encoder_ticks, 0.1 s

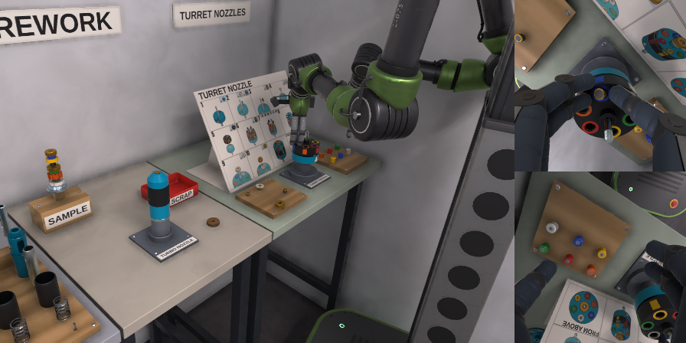R joints -3 -34 125 -38 -79 -105, 274 -277 143, 0 0 -100, -36 93 0, 88, tips 0 -53 145, 12 52 147, -12 52 147. L joints -43 1 95 15 -59 157, 395 -111 130, 0 0 -100, 45 -89 0, 15, tips 0 18 145, 12 -14 146, -12 -16 147. Torso joints 787. Base. Camera -11 961 602, 39 -80 -46, -88 -47 6
2013,1665,3472,1614,1144,852,88,0,-53,145,12,52,147,-12,52,147,1555,2061,3128,2220,1381,3829,15,0,18,145,12,-14,146,-12,-16,147,787,0,0,2048

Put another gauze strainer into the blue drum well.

2013,1665,3472,1614,1144,852,88,0,-53,145,12,52,147,-12,52,147,1559,2065,3143,2220,1362,3830,24,0,23,145,12,-19,147,-12,-19,147,787,0,0,2048
